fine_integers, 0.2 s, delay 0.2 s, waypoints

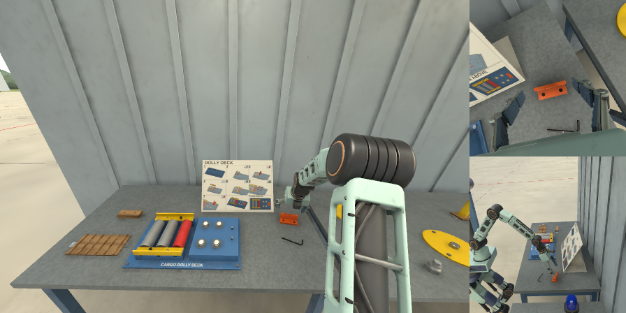R 642 -153 79, 43 -8 -90, -20 -98 -1, 112. Base. Camera 12 135 663, 91 0 -41, 0 -100 0
64171,-15338,7905,30094,-3015,6948,11182,0,0,0

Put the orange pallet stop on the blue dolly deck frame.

64171,-15338,6905,30062,-3002,6978,11181,-18,-20,0
